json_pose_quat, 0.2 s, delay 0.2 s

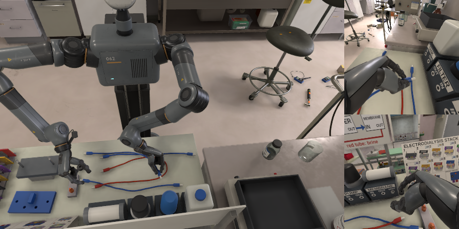R 484 -228 1001, 28 62 -73, 90 -43 -1, 19, tips 26 20 124, 26 72 125, 6 40 65, -13 38 59. L 464 92 933, 64 5 -76, 31 -93 20, 0, tips 26 -39 124, 25 -63 126, 6 -40 65, -13 -38 59. Base. Camera 918 36 1937, -61 14 -78, 15 99 6
{"right": {"position": [0.484, -0.228, 1.001], "rotation": [0.198, -0.787, -0.498, -0.306], "gripper": 0.019, "thumb": [0.026, 0.020, 0.124], "index": [0.026, 0.072, 0.125], "middle": [0.006, 0.040, 0.065], "ring": [-0.013, 0.038, 0.059]}, "left": {"position": [0.464, 0.092, 0.933], "rotation": [0.042, 0.921, 0.186, 0.341], "gripper": 0.000, "thumb": [0.026, -0.039, 0.124], "index": [0.025, -0.063, 0.126], "middle": [0.006, -0.040, 0.065], "ring": [-0.013, -0.038, 0.059]}, "base": [0.000, 0.000, 0.000]}

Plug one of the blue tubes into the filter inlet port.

{"right": {"index": [0.026, 0.071, 0.125]}, "left": {"position": [0.510, 0.094, 0.911], "rotation": [0.104, 0.935, 0.086, 0.329], "thumb": [0.027, -0.052, 0.119], "index": [0.024, -0.052, 0.123], "ring": [-0.013, -0.038, 0.060]}}
